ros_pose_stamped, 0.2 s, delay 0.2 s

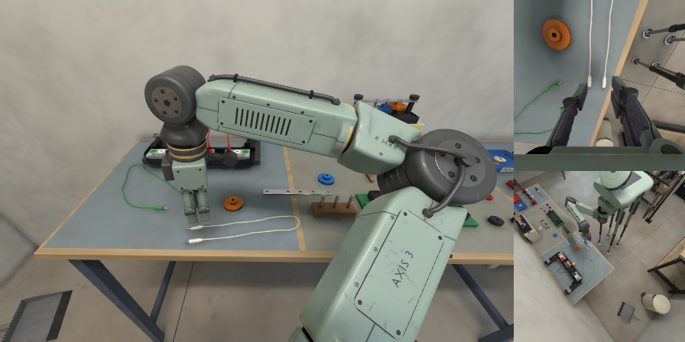R 549 125 98, 0 5 -100, -97 -23 -1, 40. Base. Head 0 38. Camera 242 0 441, 79 0 -61, 0 -100 0
pose: {position: {x: 0.5489, y: 0.1252, z: 0.0976}, orientation: {x: -0.783, y: 0.621, z: 0.017, w: 0.021}}
gripper: {position: 0.0404}
base: {forward: 0.0000, left: 0.0000, turn_left: 0.000}
head: {pan: -0.001, tilt: 0.661}

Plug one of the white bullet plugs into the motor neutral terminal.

pose: {position: {x: 0.5362, y: 0.1262, z: 0.0798}, orientation: {x: -0.760, y: 0.650, z: 0.025, w: 0.017}}
